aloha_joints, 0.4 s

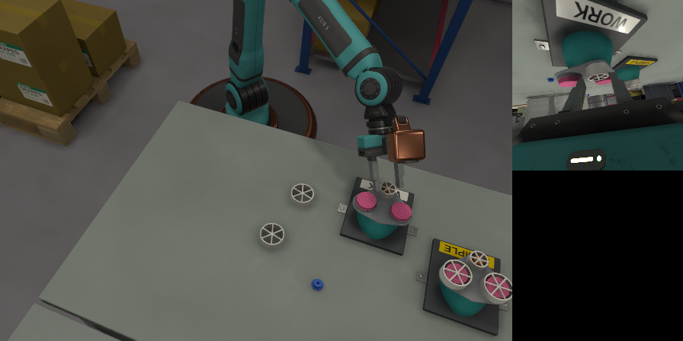R joints -39 0 108 -30 31 41, 670 413 96, 69 22 -69, -30 95 0, 46. Camera 1244 164 884, -59 -6 -80, -11 99 0
[-0.675, -0.004, 1.880, -0.526, 0.548, 0.717, 0.42]

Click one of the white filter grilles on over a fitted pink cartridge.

[-0.562, -0.105, 1.962, -0.344, 0.520, 0.465, 0.42]
